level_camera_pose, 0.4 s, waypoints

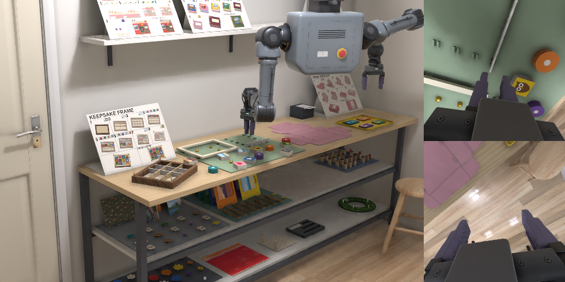R 911 605 3158, 0 100 0, 96 0 28, 94. L 210 817 2944, -1 100 0, 77 0 -63, 24. Base. Camera 908, 0 28 96, 100 -1 0
R728651999500600500596500528094 L552704986499600500577500437024 B500500500

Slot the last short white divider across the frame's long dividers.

L561709996500600500567500426024
